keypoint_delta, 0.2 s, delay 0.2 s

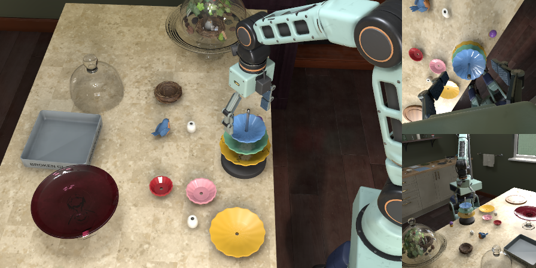R 116 959 862, 0 100 0, 77 0 64, 117. Base. Camera 1143, 0 77 64, 100 0 0

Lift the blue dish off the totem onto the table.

R501535500500501501500500501
